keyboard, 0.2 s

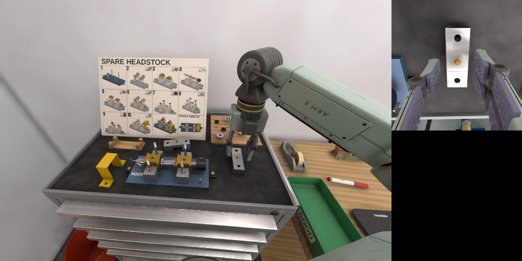R 133 329 328, 0 100 0, 99 0 -10, 44. Base. Camera 1348, 0 61 80, 100 0 0

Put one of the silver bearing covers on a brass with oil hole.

> f13
